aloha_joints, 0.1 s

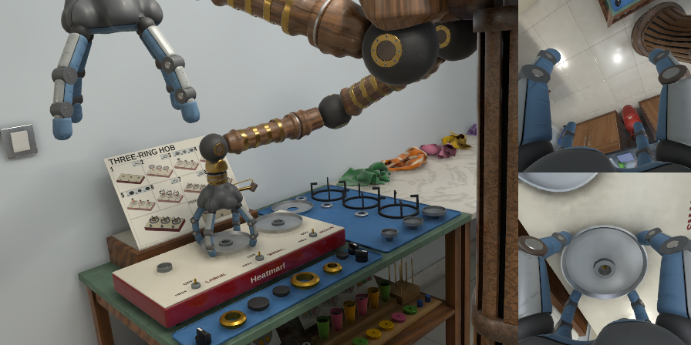R joints 23 63 -90 83 62 -87 -38, 701 -17 89, 0 0 -100, -16 99 0, 153, tips 0 -89 180, 87 -2 179, 1 84 179, -85 -2 179. L joints -6 113 72 116 -118 -96 -25, 359 626 580, 0 0 -100, 0 -100 0, 195, tips 0 110 179, 110 0 179, 0 -110 179, -110 0 179. Torso joints 445. Base. Camera -171 1145 661, 51 -82 -25, -86 -51 -10
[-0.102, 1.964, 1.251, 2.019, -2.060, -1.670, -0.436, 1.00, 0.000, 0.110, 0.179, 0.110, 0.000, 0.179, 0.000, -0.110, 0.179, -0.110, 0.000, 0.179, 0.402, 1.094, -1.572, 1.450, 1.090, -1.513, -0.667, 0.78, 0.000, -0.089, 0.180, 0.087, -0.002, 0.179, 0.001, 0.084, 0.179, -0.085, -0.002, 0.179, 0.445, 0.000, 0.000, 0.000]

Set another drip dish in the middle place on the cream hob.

[-0.102, 1.964, 1.250, 2.018, -2.060, -1.670, -0.435, 1.00, 0.000, 0.110, 0.179, 0.110, 0.000, 0.179, 0.000, -0.110, 0.179, -0.110, 0.000, 0.179, 0.405, 1.094, -1.572, 1.453, 1.088, -1.513, -0.667, 0.74, 0.000, -0.090, 0.180, 0.087, -0.002, 0.180, 0.001, 0.084, 0.180, -0.085, -0.002, 0.180, 0.444, 0.000, 0.000, 0.000]
